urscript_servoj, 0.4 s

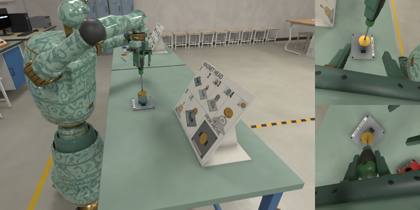R joints 136 6 -98 84 -94 109 57, 473 25 236, 0 0 -100, 28 96 0, 32. L joints 103 62 -73 123 135 -70 -3, 455 121 208, 10 -73 -68, -99 -14 1, 72. Torso joints 212. Base. Camera 739 -954 540, -16 86 -48, 99 17 -2
servoj([2.3728, 0.1081, -1.7086, 1.4654, -1.6326, 1.9086, 0.9886]) # right
rq_move(180) # right
servoj([1.8017, 1.0867, -1.2689, 2.1488, 2.3619, -1.2208, -0.0561]) # left
rq_move(89) # left
set_torso([0.212])
set_base([0.000, 0.000, 0.0000])

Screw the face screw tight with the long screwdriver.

servoj([2.3808, 0.1125, -1.7194, 1.4717, -1.6176, 1.8944, 0.1498]) # right
rq_move(255) # right
set_base([0.000, 0.000, -0.0001])
